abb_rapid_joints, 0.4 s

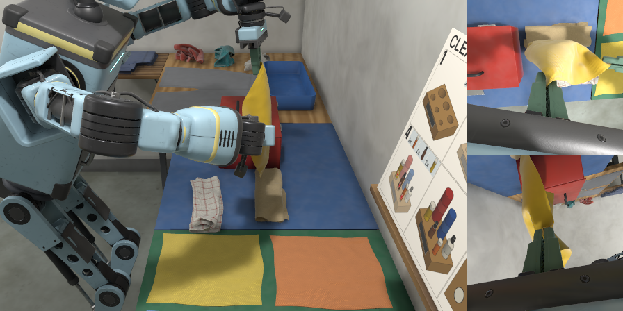R joints 132 54 -125 101 -4 38 -96, 519 -147 246, 10 91 -40, -99 10 -2, 2. L joints 132 8 -84 74 -81 99 51, 532 -4 366, 12 -4 -99, -29 -96 0, 2. Torso joints 433. Base. Camera 473 -1208 769, 0 87 -48, 100 0 0
T_ROB_R: MoveAbsJ [131.7,54.1,-124.7,100.8,-4.5,38.3,-96.1], vmax, fine, tool0;
T_ROB_R: g_MoveTo 1.9;
T_ROB_L: MoveAbsJ [131.8,8.3,-83.7,74.1,-80.6,98.5,50.7], vmax, fine, tool0;
T_ROB_L: g_MoveTo 1.9;
Set_torso [433.4];
Set_base [0.0,0.0,0.0];

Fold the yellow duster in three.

T_ROB_R: MoveAbsJ [138.2,51.9,-127.1,98.6,-15.0,44.9,-85.2], vmax, fine, tool0;
T_ROB_R: g_MoveTo 0.3;
T_ROB_L: MoveAbsJ [130.0,10.8,-82.2,77.1,-80.7,97.5,35.6], vmax, fine, tool0;
T_ROB_L: g_MoveTo 0.0;
Set_base [0.1,0.1,0.0];
